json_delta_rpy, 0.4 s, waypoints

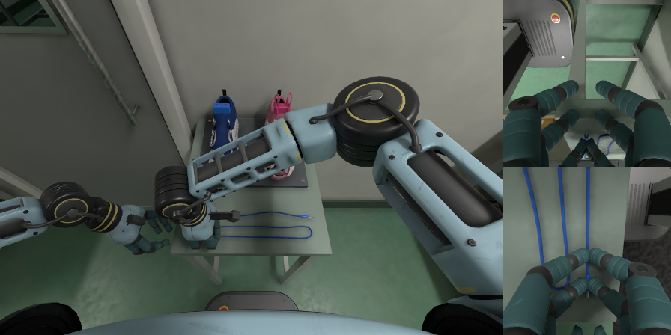R 302 106 840, 0 -9 -100, -100 1 0, 0, tips 18 -4 131, 19 9 131, -19 7 130, -19 -6 130. L 302 235 821, 0 -44 -90, 100 0 1, 17, tips 19 17 131, 19 -17 131, -19 -16 131, -19 17 131. Base. Head 0 55. Camera 140 3 1370, 56 0 -83, 0 -100 0

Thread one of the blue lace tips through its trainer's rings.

{"right": {"position": {"x": -0.5, "y": -0.9, "z": -1.6}, "thumb": {"thumb_x": 0.0, "thumb_y": 2.0, "thumb_z": -0.9}, "index": {"index_x": 0.0, "index_y": -4.1, "index_z": -1.7}, "middle": {"middle_x": 0.0, "middle_y": -2.8, "middle_z": -1.5}, "ring": {"ring_x": 0.0, "ring_y": 2.9, "ring_z": -1.3}}, "left": {"thumb": {"thumb_x": 0.0, "thumb_y": 0.5, "thumb_z": 0.0}, "index": {"index_x": 0.0, "index_y": -0.1, "index_z": 0.0}, "middle": {"middle_x": 0.0, "middle_y": -0.7, "middle_z": 0.0}, "ring": {"ring_x": 0.0, "ring_y": 0.3, "ring_z": -0.1}}, "base": {"forward": 0.0, "left": 0.1, "turn_left": 0.0}}
